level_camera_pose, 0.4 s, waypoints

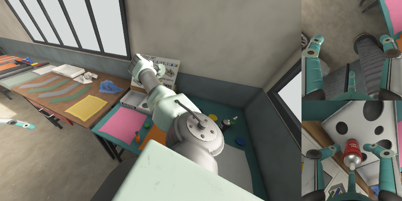R 58 557 677, 0 100 0, -99 0 -12, 65, tips 0 -41 146, 35 20 147, -35 20 147. L -477 316 135, 0 100 0, 50 0 87, 142, tips 0 82 147, 71 -41 147, -71 -41 147. Base. Head -60 42. Camera 663, 0 67 74, 100 0 0
R515639419500600500401500488065t500500500i500500500m500500500 L381579284500600500550500587142t500500500i500500500m500500500 B500500500 E500500

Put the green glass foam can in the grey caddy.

R521618416500600500401500489066i501500500m499501500
